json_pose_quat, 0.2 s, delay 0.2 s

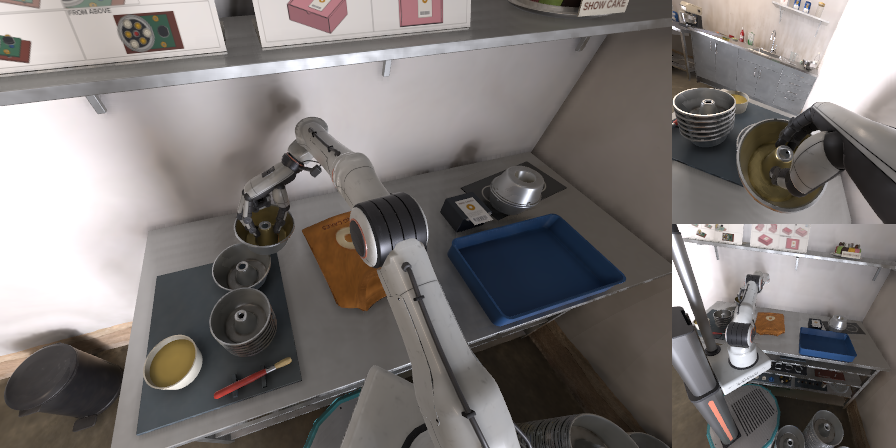R 374 597 1023, -35 -8 -93, -64 75 17, 35, tips 22 39 176, 34 93 177, 8 96 178, -14 61 80, -31 59 73. Base. Head 26 50. Camera 11 194 1645, 58 28 -77, 44 -90 0
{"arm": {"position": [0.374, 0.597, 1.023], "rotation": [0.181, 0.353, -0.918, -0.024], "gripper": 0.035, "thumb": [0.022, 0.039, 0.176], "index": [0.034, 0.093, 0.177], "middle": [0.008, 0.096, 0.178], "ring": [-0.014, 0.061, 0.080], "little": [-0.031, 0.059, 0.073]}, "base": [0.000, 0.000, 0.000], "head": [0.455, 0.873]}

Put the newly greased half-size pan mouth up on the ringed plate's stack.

{"arm": {"position": [0.483, 0.525, 1.022], "rotation": [0.161, 0.144, -0.970, -0.111], "gripper": 0.020, "thumb": [0.023, 0.065, 0.168], "index": [0.032, 0.082, 0.174], "middle": [0.008, 0.080, 0.172], "ring": [-0.014, 0.062, 0.079], "little": [-0.030, 0.059, 0.073]}}
